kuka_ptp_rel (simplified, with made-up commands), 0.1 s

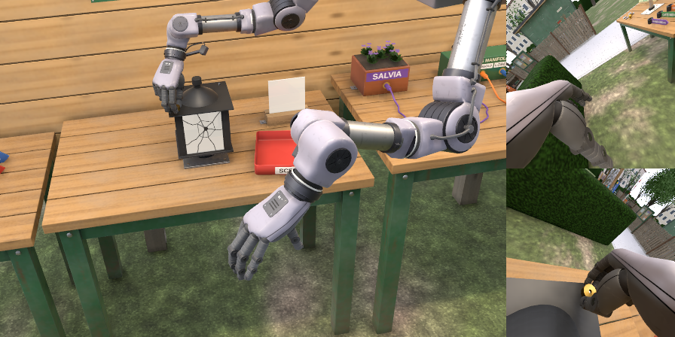R joints 26 23 64 53 -74 -63, 560 -386 232, 0 0 -100, 66 75 0, 20, tips 15 29 124, 22 64 125, 5 64 125, -11 40 61, -27 38 56. L joints 23 23 87 23 -73 -1, 592 424 345, 0 0 -100, -100 0 0, 96, tips 15 12 123, 26 -105 124, 5 -106 125, -16 -106 122, -40 -102 103. Torso joints 683. Base. Camera 846 1102 1026, -27 -78 -57, -93 36 -4

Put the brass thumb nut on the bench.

R: PTP_REL {A1 -0.10, A2 0.08, A3 0.49, A4 0.00, A5 -0.23, A6 0.33}
R: GRIP(5.6)
